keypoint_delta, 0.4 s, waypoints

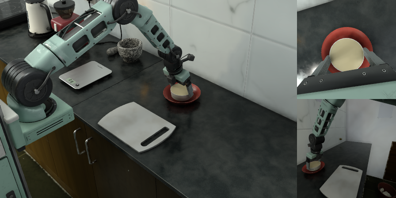R 100 938 1382, 22 95 21, 69 0 -73, 98. Camera 1790, -3 58 81, 100 5 0

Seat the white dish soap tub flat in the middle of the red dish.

R500512500493500509508500493
